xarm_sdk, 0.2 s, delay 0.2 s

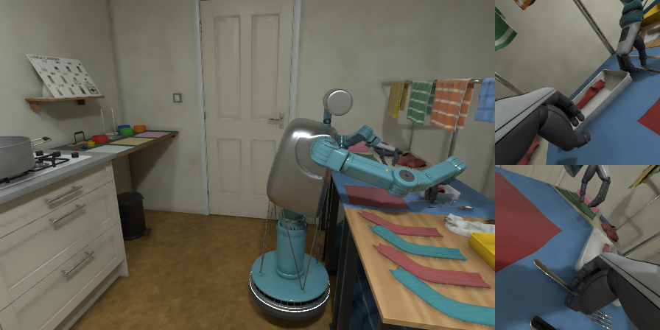R 639 -49 798, 0 0 -100, 6 100 0, 20, tips 15 30 125, 21 64 125, 4 64 125. L 520 202 892, 24 -2 -97, -97 6 -24, 21, tips 15 -29 124, 21 -64 126, 4 -65 125. Base. Camera 3 -1363 1322, -18 94 -29, 98 18 0
right.set_servo_cartesian([639.1, -49.3, 798.4, 179.8, 0.1, 176.6])
right.set_gripper_position(175)
right.move_thumb(15.1, 29.5, 124.8)
right.move_index(21.2, 64.1, 125.5)
right.move_middle(4.3, 64.4, 124.9)
left.set_servo_cartesian([520.0, 201.7, 891.9, -166.1, -0.2, -93.8])
left.set_gripper_position(182)
left.move_thumb(15.1, -28.8, 124.2)
left.move_index(21.5, -64.2, 125.5)
left.move_middle(4.4, -64.6, 125.3)
base.move(0.0, 0.0, 0.0)

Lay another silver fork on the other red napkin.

right.set_servo_cartesian([639.1, -49.3, 795.4, 179.8, 0.1, 176.6])
right.set_gripper_position(99)
right.move_thumb(15.1, 35.5, 124.8)
right.move_index(21.2, 59.1, 125.5)
right.move_middle(4.3, 60.4, 125.9)
left.set_servo_cartesian([520.3, 201.4, 892.1, -166.1, -0.2, -93.8])
left.move_thumb(14.9, -28.9, 124.3)
left.move_index(21.5, -64.0, 125.5)
left.move_middle(4.4, -64.5, 125.3)
